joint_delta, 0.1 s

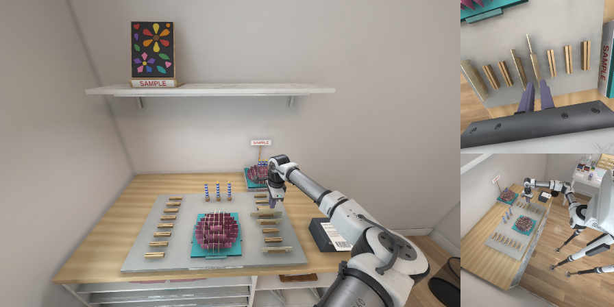R joints 67 91 -90 89 -89 90 -68, 761 -215 101, 0 0 -100, 100 0 0, 12. Torso joints 677. Base. Camera 261 -3 655, 87 -3 -49, -4 -100 0

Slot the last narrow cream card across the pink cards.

R501499498502497497499500 B500500500
